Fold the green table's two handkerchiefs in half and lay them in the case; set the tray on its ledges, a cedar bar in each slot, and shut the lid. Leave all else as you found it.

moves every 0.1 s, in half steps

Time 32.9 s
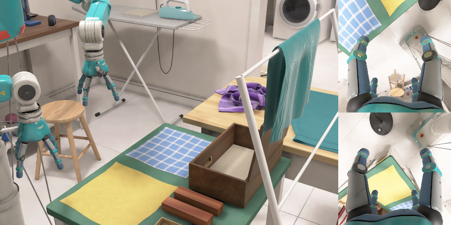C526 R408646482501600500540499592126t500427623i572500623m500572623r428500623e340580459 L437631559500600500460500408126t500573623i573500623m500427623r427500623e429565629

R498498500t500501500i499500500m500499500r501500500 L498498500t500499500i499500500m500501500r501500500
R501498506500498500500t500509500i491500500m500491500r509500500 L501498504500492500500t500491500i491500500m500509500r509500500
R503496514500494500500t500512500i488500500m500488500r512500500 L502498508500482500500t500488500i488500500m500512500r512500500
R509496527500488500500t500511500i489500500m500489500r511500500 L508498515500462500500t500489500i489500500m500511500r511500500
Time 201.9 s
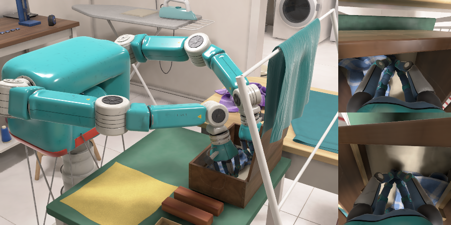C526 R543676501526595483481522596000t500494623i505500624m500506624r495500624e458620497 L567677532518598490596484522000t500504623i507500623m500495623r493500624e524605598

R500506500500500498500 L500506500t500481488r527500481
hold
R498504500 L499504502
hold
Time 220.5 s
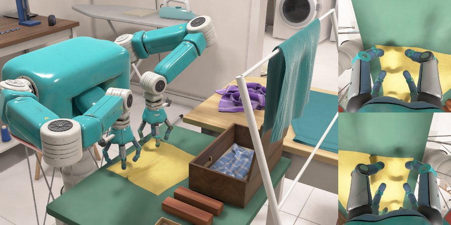C526 R459674526499600501479499598062t500462623i538500623m500538623r462500623e433618457 L484676562500600501598500522061t500538623i538500623m500463623r462500623e526592611

R499512502 L497510503
L498504500e499500496
Le500496498
hold
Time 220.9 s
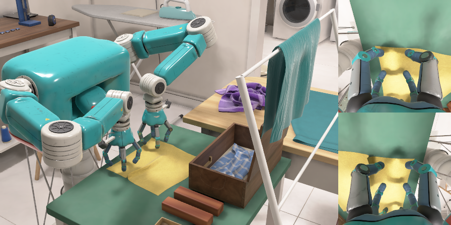C526 R459675526499600501479499598062t500462623i538500623m500538623r462500623e433619458 L483677562500600501598500521061t500538623i538500623m500463623r462500623e526593610

hold
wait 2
R498502500 L500500500500502500500
R498508500500502500500 L498504500
R498514500 L498510499500502500500
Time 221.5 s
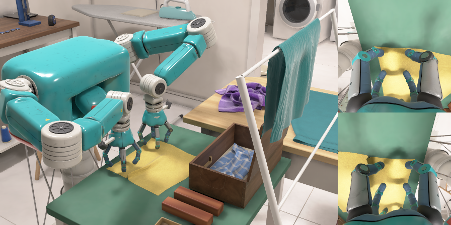C526 R459677526499600501479499598062t500462623i538500623m500538623r462500623e433620458 L483678562500600501598500521061t500538623i538500623m500463623r462500623e526593610

R499518502500504500500 L497512497498504500500
R499518502500504500500 L498512499498504500500
R499516502 L498512499500504500500
R498516500500502500500 L498510499m500499500
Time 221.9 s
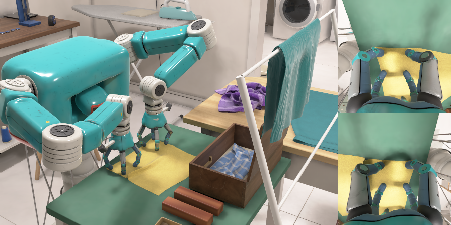C526 R459679526500600501481499598062t500462623i538500623m500538623r462500623e433622458 L483680562500600500598500518061t500538623i538500623m500463623r463500623e526595609

R498512500 L498508500
R499510502 Lm500498501
R498508500i499500500 L498506500
R498506500 Lr499500501
Lm500497501
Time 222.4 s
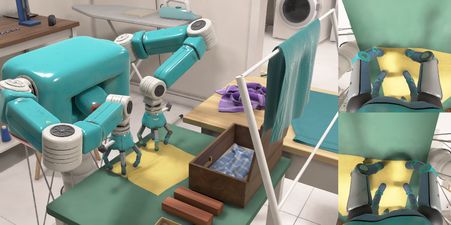C526 R459679526500600501482499598062t500462623i538500623m500538623r462500623e433622458 L483679562500600501598500518061t500538623i538500623m500463623r463500623e526595609

hold
Li499500501
Lm500497502
Ri499500501r501500501 Li498500501r499500502
Lt500499499m500498501
R500506502t500505500i495500500m500495500r505500500 L498506499t500495500i494500500m500504501r505500501
R501508504 L498508499t500495500m500505500r505500500
R501508504t500505500m500495500 L495508497t500495500m500505500r506500500
R501506506t500505500i499500500m500495500r505500500 L495508497t500495500i494500500m500506500r506500500
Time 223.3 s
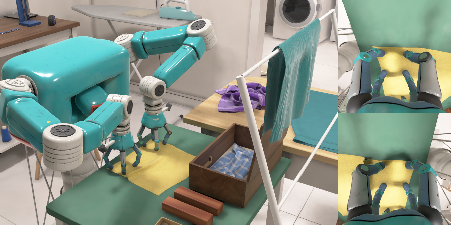C526 R459679526500600500482500598059t500464624i537500623m500536623r464500623e433622458 L483679561500600500598500517054t500533623i536500624m500465623r465500623e526595609

Rt500501500m500495500 L497508497t500495500
R501508506m500495500r505500500 L497506497t500495500i494500499m500505500r505500500
R503506505i501500500m500495500r505500500 L495508497t500495500i498500499m500506500r506500500
R503506505t500502499m500495500 L495506497t500495500r506500500
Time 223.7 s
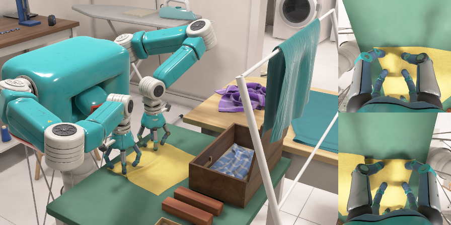C526 R459679527500600500482500598056t500462624i537500623m500532623r467500623e434622459 L482679560500600501598500517044t500527623i534500623m500469623r469500623e526595608

R503506505t500501499m500495500r505500500 L497506497t500495500m500505500r505500500
R503506505m500495500 L497506497t500495500m500505500r505500500
R501506506m500495500r504500500 L496508499t500495500m500505500r505500500
R501506506m500495500r504500500 L496508499t500495500m500505500r505500500
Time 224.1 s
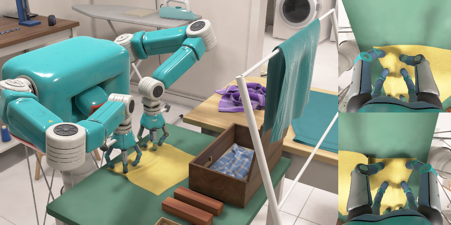C526 R460679528500600501482499598051t500463623i539500623m500528623r471500623e434622459 L482679560500600500598500517034t500521623i535500623m500473623r473500623e526595607

R501508506i499500500r504500500 L498508499t500495500r505500500
Rm500496500r504500500 L497508497t500499500m500505500r505500500
R503506503i499500500m500496500 L495508497m500505500r505500500
R503506505m500496500r504500500 L495506497m500505500r505500500
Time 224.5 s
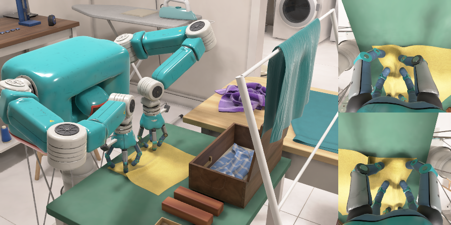C526 R460679528500600501482499598048t500463623i539500623m500525623r474500622e435622460 L481679559500600501598500518030t500520624i535500623m500477623r476500623e525595606

Rt500499500i500500501m500496500 Lm500505500r505500500
Rm500496500r503500500 L498508499m500505500r505500500
R500508502r503500500 L498508500m500505500r505500500
Rm500496500r504500500 Lm500505500r505500500
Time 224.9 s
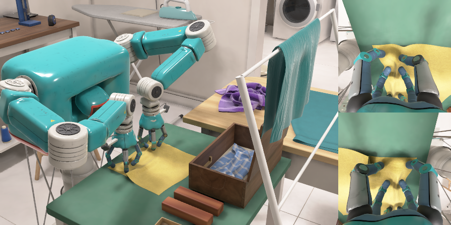C526 R460679529499600501482499598046t500462623i539500623m500522623r477500623e435622460 L481679559500600501598500517028t500521624i535500623m500480623r480500623e525595606

Rm500498500 Lm500500499r505500500
Rm500501500 Lr505500500
Ri499500500m500501500r504500500 Lm500499500r505500500
Ri499500500 Lt500494498i493500499m500507498r508500497
Rm500499500r501500500 Lt500481490i473500490m500525486r525500484
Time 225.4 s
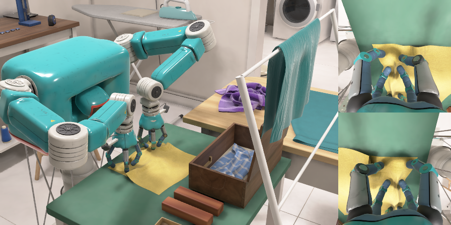C526 R461679529500600501482499598046t500462623i541500623m500522623r478500623e436622460 L481679558500600500598500517026t500520624i534500623m500481623r485500623e525595606

Rt500513497i480500495m500483492r517500492 L499510504t500470480i458500476m500538470r537500468
Rt500526491i461500485m500467479r532500479 Lt500470477i459500471m500536467r535500465
Rt500535483i450500472m500460466r541500466 Lt500481485i475500482m500533470r532500469
Rt500530484i463500476m500469474r530500474 Lt500483487i478500485m500533471r532500470
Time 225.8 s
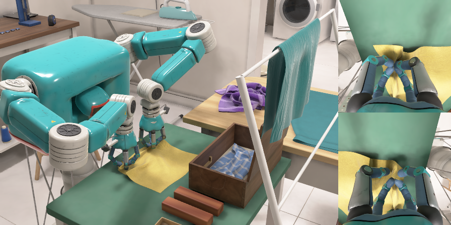C526 R460680529499600501482499598009t500485615i510500613m500507616r493500615e436623461 L481681558500600501598500517001t500505616i512500615m500490618r494500618e525596605

Rt500517492i480500488m500468474r531500475
Rt500509497i481500490r532500475
Rt500510495i480500487m500467471r533500472 Lt500482486i477500484r533500469
Rt500513493i478500484m500465468r535500469 Li477500483m500534470r533500468
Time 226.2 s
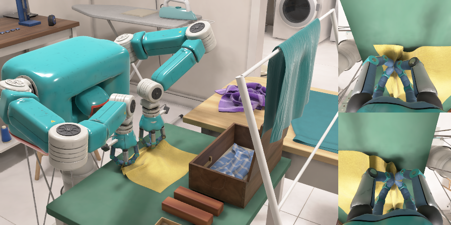C526 R460680529500600501482499598002t500491615i509500615m500507618r493500618e435622460 L481681558500600501598500517001t500505616i512500615m500490618r494500618e525596605

R500502498t500514491i477500482m500464466r536500467 L500498502
R500498498500498500500m500463465 L500494502500498500500t500481485m500534469
R501492498t500515490i476500480m500462464r537500465 L502488501500496500500i476500482r534500467
R505482495498496499500t500515489i475500479m500462463r538500463 L504478501500494500500m500535468
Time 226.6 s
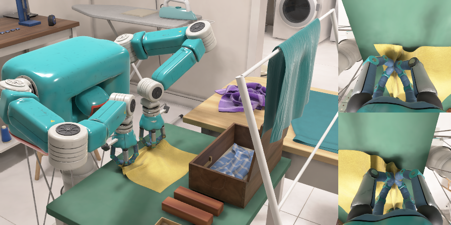C526 R461679529500600501481499598002t500491616i509500616m500507620r493500620e435622460 L481680558500600501598500519001t500505617i512500616m500490619r494500619e525595606

R509470494t500516488i474500478m500461461r538500462 L506468501r534500466
R511458493t500517487i474500477m500460460r539500460 L508458498498498500500t500480484m500535467
R513452493500498500500m500460459 L511452495498498500500
R515450494i473500476r540500459 L514450497
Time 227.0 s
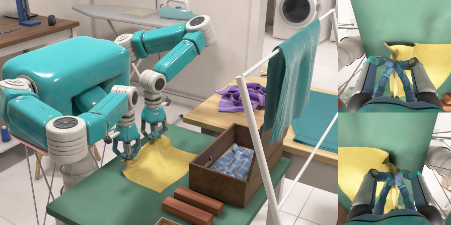C526 R463671527500600500479500598001t500492617i508500617m500507621r494500621e435617460 L483671558499600500598501521001t500505617i511500616m500490619r494500619e525591610

R514456497 L514456497i476500481
R510468498m500459458 L510468498r535500465
R503480497t500518486r540500458 L504482499
Ri472500475m500459457 L500492500
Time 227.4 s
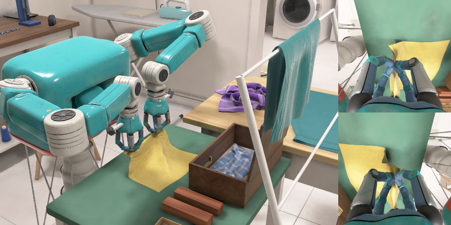C526 R466664526500600500479500598001t500492617i508500617m500507622r494500622e436612460 L486665557499600500598501521001t500505617i511500616m500490620r494500620e525587613

Rr541500457 Lm500536466
Ri472500474m500458456
Rt500519485
R502494501r541500456 L502494501i475500481r535500464
R506486501m500458455r542500456 L506486501
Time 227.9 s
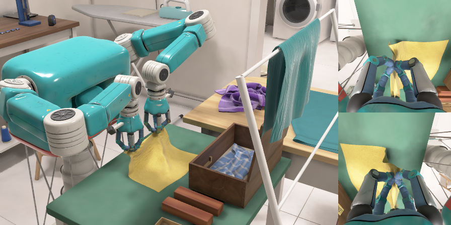C526 R466663526500600500479500598001t500492618i508500618m500507622r494500622e436612460 L486664557499600500598501521001t500505617i511500616m500490620r494500620e525587613

R512474499i471500473 L515472501
R520460499r542500455 L520458499t500479483
R531446499m500457454 L530446497
R541432498 L538434497501498498500
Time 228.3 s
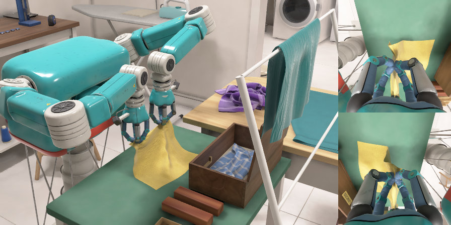C526 R472654526500600500479500598001t500492618i508500618m500507623r494500623e437608462 L492655556499600500598501522001t500505618i511500616m500490620r494500620e525584617

R547424497 L544424495i475500480
R549418496498500499500t500520484 L548418494
R553418497497500497500i471500472 L552416495500500498500
R555418497497500497500e514450534 L556416495
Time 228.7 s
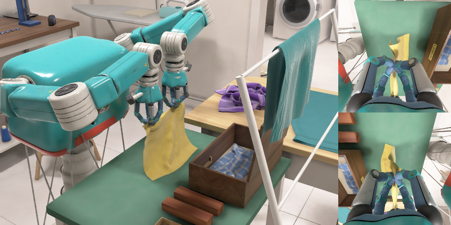C526 R483637525501600499479501598001t500492618i508500618m500507623r494500623e440599467 L503637555501600500598499522001t500505618i511500616m500490620r494500620e524578623

R559416496497500495500r543500454e507432537 L558416494497500497500
R561418496496500493500e508434543 L559418496
R563420495496500493500 L560418494497500495500
R564426493494500493500 L564426491497500495500
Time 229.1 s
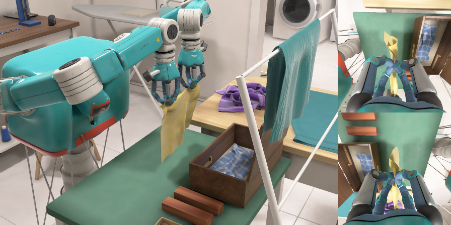C526 R497620524505600496479505598001t500492618i508500618m500507623r494500623e442586476 L517620554503600498597497522001t500505618i511500616m500490620r494500620e522574626

R567434488494500491500m500456452r543500453e509454553 L569434487499500494500
R570442483493500489500t500520483e509456555 L570442483499500494500
R569452479495500489500i470500471e515476554 L569454479497500495500
R568468475496500491500e523494554 L568470475
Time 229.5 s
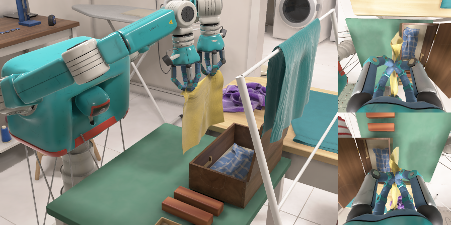C526 R513608520512599493479510597001t500492618i508500618m500506623r494500623e445578489 L532609550506600496597495522001t500505618i511500616m500490620r494500620e520572622

R564482474496502493500m500455452e525502554 L562482475499500496500m500536465
R552488477e519504551 L550488477
R535492483497500497500 L535494483
R522498488m500454452r543500452 L522498488
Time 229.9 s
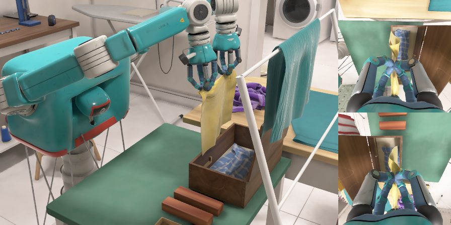C526 R523607515514599490479512597001t500492618i508500619m500506624r494500624e450579500 L543607545507600496597494522001t500505618i511500616m500490620r494500620e519574614

R511500493 L511498493
R503498497m500453452r544500452 L503498497
Rt500521483m500452451r545500451
Rm500451450r546500450
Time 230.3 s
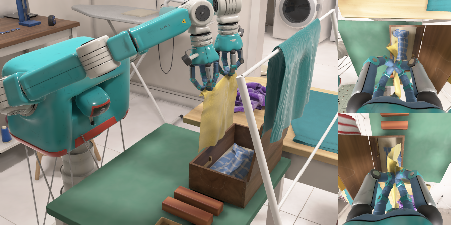C526 R524607515515598490479513597000t500493618i509500619m500504625r497500624e451579502 L544607544507600496597494522001t500505618i511500616m500490620r494500620e518574612

Rt500520484r544500452
Ri468500470m500452449r544500452
Rr545500451
Ri467500469m500450447r546500451
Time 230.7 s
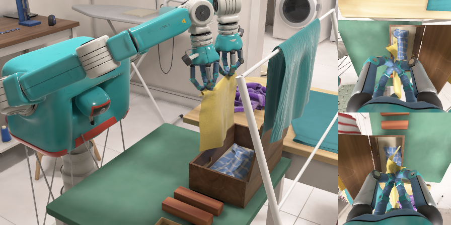C526 R524607515515598490479513597000t500496616i510500620m500505627r498500625e451579502 L544607544508600496597494522001t500505618i511500616m500490620r494500620e518574612

Rm500449445
Rt500515487i466500467m500448444r548500449
Rt500515488r548500447
Ri467500468r551500445
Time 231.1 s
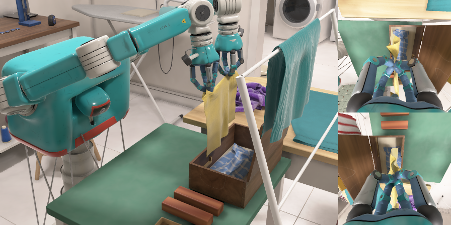C526 R524607514515598490479513597000t500498615i509500620m500504627r495500627e451579502 L544607544508600496597494522001t500505618i511500616m500490620r494500620e518574612

hold
Rm500449443r552500444
hold
hold
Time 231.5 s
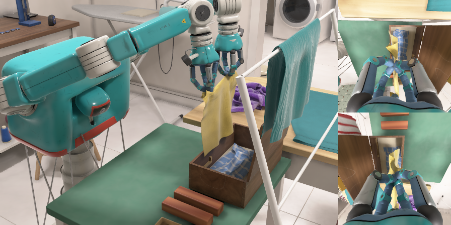C526 R524607514515598490479513597000t500498615i509500620m500504627r495500628e451579502 L544607544508600496597493522001t500505618i511500616m500490620r494500620e518574612

Rr553500443
hold
hold
hold
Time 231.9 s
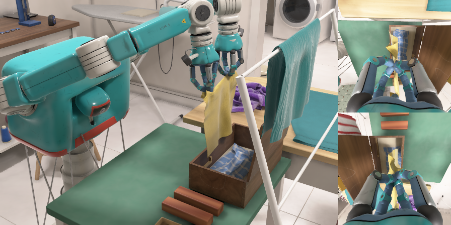C526 R524607514515598490479513597000t500498615i509500620m500504627r495500628e451579502 L544607544508600496597493522001t500505618i511500616m500490620r494500620e518574612

hold
hold
Rt500515487
hold
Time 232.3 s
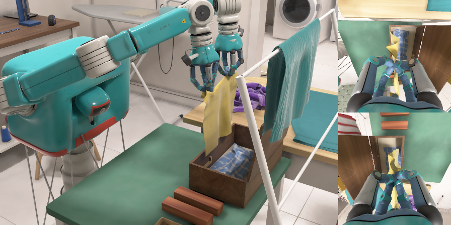C526 R524607514515598490479513597000t500498615i509500620m500504627r495500628e451579502 L544607544508600496597493522001t500505618i511500616m500490620r494500620e518574612

hold
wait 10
R500498500 L500498502498500499500
R502498500500500498500 L502498500497500497500
R505498497499500496500 L505500497497500495500
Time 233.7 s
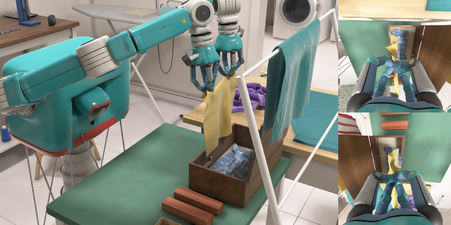C526 R525607514515598490480513597000t500498615i509500620m500504627r494500628e451580502 L544607544508600495597493522001t500505618i511500616m500490620r494500620e519574613

R509500494497500495500 L507500494496500493500
R511506493 L509506494494500493500
R511514495497502497500 L511514493494500493500
R511522493 L511522493
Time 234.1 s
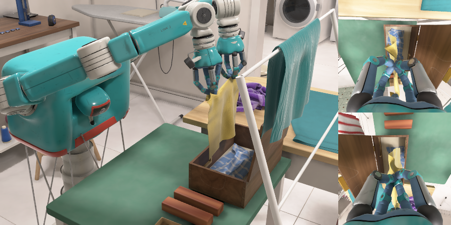C526 R527609513518598488481515597000t500498615i509500620m500504627r495500628e451581502 L547610542514599491597489522001t500505618i511500616m500490620r494500620e519575614

R508530492500500500500 L509528494
R507540496503500503500 L507540496
R506546499 L505546497500500502500
R505548497501500504500 L505548497
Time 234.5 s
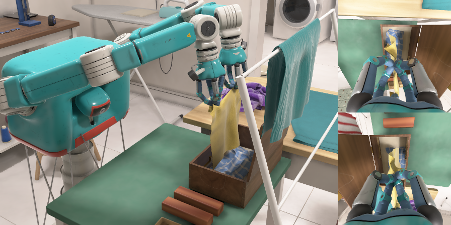C526 R529618512517598490481514597000t500498615i509500620m500504627r495500628e453586500 L549618541513599491597489522001t500505618i511500616m500490620r494500620e522579613

R507548494503500503500 L505548495500500502500
R509546494 L509546494
R512542491500500500500 L515542492
R516538488498500499500 L516536490500502498500
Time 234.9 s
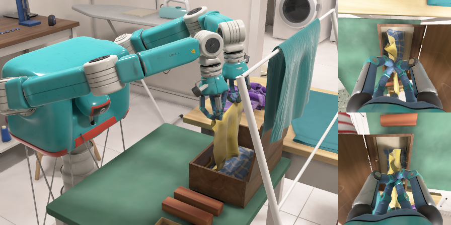C526 R532629510515598491480512597000t500498615i509500620m500504627r495500628e455592499 L551629539512599492597490523001t500505618i511500616m500490620r494500620e524584612

R518534489497500497500 L518532489497502497500
R516526490497500495500 L516526490497500497500
R512518491497500495500 L515520492
R509512494 L509512494499500496500
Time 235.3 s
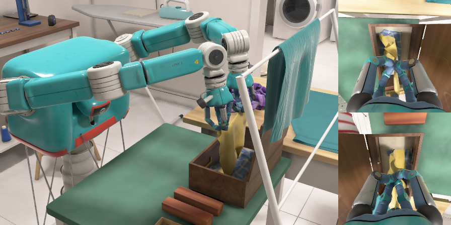C526 R536635507518598489481515597000t500498615i509500620m500504627r495500628e456595499 L555636537514599491597488522001t500505618i511500616m500490620r494500620e525588610

R505508497498500499500 L503506497
L502502500
hold
hold
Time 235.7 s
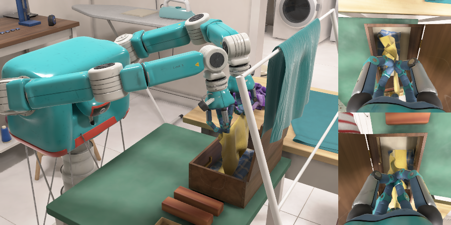C526 R537637507519598488481516597000t500498615i509500620m500504627r495500628e456596500 L556637536515598490597487522001t500505618i511500616m500490620r494500620e525589610

hold
hold
hold
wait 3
R503502497500500498500 L501500498498500499500e498496500
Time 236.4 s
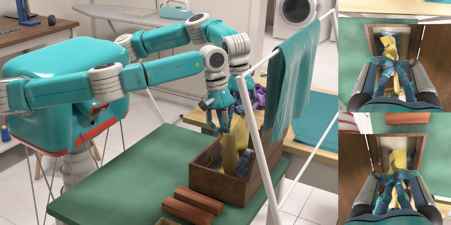C526 R537637507519598488481516597000t500498615i509500620m500504627r495500628e456596500 L556637536515598490597487522001t500505618i511500616m500490620r494500620e525589610

R509508494497500495500 L507506494497500497500
R514516490496498493500 L514516490496500493500
R519524487493498489500 L519524487493500489500
R527532483491500488500 L527530483491500488500
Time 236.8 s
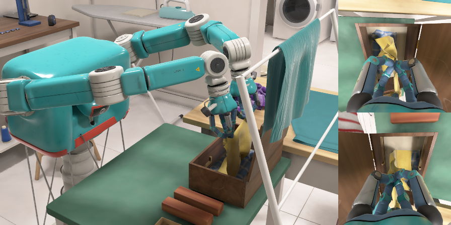C526 R540641505524596485481520596000t500498615i509500620m500504627r495500628e457599499 L559641534520597487596483523001t500505618i511500616m500490620r494500620e525590609

R531534482490500486500e503516503 L530534480491500488500
R531536482490500484500 L530536480491500488500
R526536481490500484500 L526536481491500488500
R523540484493500487500 L523538484493500487500
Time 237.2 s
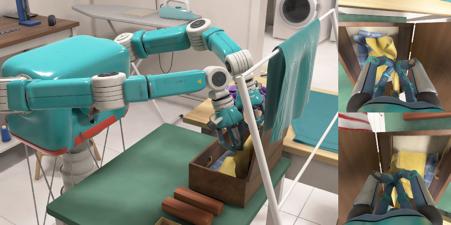C526 R546648501533592479483528595000t500498615i509500620m500504627r495500628e457603499 L565648530528594481594477524001t500505618i511500616m500490620r494500620e526594607

R520536489493500489500 L519534487496500491500
R511536493 L509536494497500495500
R501534498 L502536500
R493534504503500503500 L495534505501500504500
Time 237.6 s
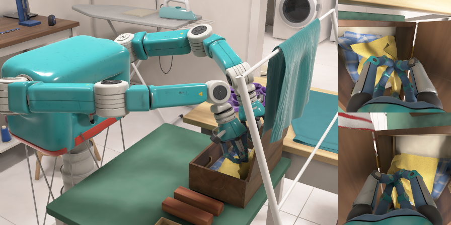C526 R550657498538589476485532594000t500498615i509500620m500504627r494500628e458609499 L569657527533592478593473525001t500505618i511500616m500490620r494500620e526599606

R488532509506500509500 L488532509506500507500
R482530511507500511500 L482528511506500509500
R481524513507500511500 L481526513506500509500
R480520511507500511500 L481520513506500509500
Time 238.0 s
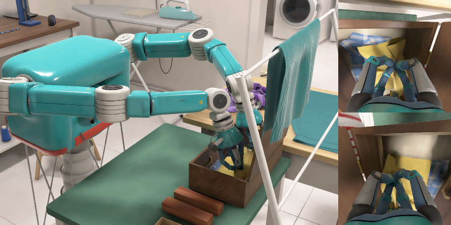C526 R547665500532593480483526595000t500498615i509500620m500504627r494500628e458612500 L566665530527595482595477524001t500505618i511500616m500490620r494500620e527602606

R482516511506500509500 L482516511504500507500
R485510508504500507500 L485510508503500505500
R491504504 L491504506503500503500
R495500503500500502500
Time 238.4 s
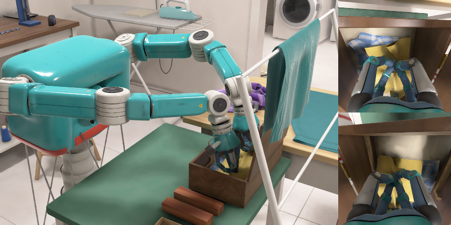C526 R544668502527595483482522596000t500498615i509500620m500504627r494500628e458614499 L563668531523596485595481523001t500505618i511500616m500490620r494500620e527603606

L499498502
hold
hold
R497492503502500501500 L497492503501500504500
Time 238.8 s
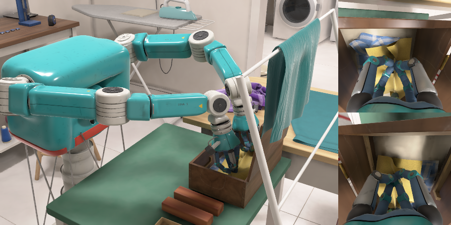C526 R544668502526595483482522596000t500498615i509500620m500504627r494500628e458614499 L563668531523596485595481523001t500505618i511500616m500490620r494500620e527603606

R491488504503500505500 L493488504503500505500
R483484508504500507500 L485484508506500509500
R478482512507500511500 L478482512509500512500
R475486514510500514500 L475486516510500516500
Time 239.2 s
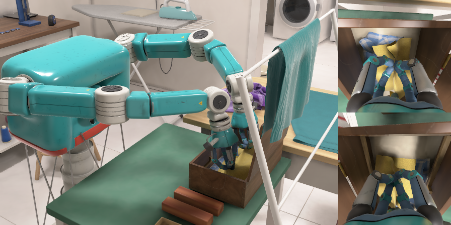C526 R541666504521597487480517597000t500498615i509500620m500504627r494500628e458612499 L560666533516598490597487522001t500505618i511500616m500490620r494500620e527603606

R474492519510500516500 L474494519510500516500
R473502517508500515500 L475502516507500513500
R478508512507500511500 L479508513506500507500
R487514505 L487514507503500503500
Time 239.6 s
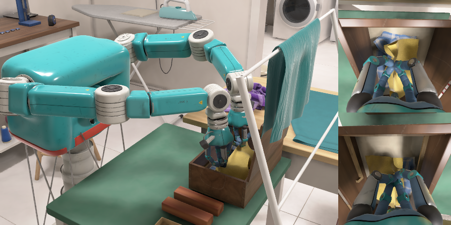C526 R536666507511599493479509597000t500498615i509500620m500504627r494500628e458612499 L555667536507600495597494522001t500505618i511500616m500491620r494500620e527603606

R496518501 L497518503
R505520497498500499500 L504520499498500499500
R509518496497500495500 L509518494497500497500
R509514496496500493500 L511514493499500494500
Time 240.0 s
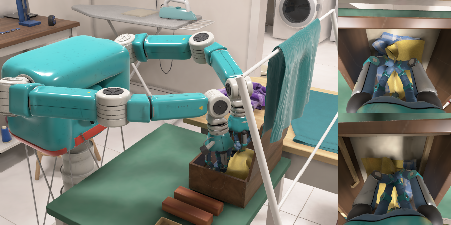C526 R537671507512599493479510597000t500498615i509500620m500504627r494500628e458615500 L555671536507600495597494522001t500505618i511500616m500491620r494500620e527605606

R508512492496500493500 L511512493499500494500
R507508494497500495500 L507510496497500497500
R504506499497500497500 L504506499
R502502500 L502500500
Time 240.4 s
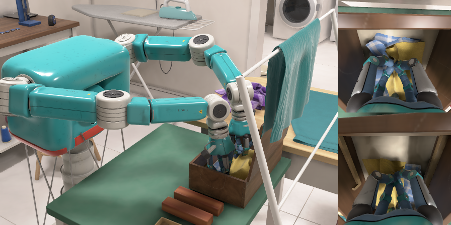C526 R538673506515598491480512597000t500498615i509500620m500504627r494500628e458617500 L557674535510599493597492522001t500505618i511500616m500490620r494500620e527607605

hold
hold
hold
L498492500500502500500
L496484501500504502500
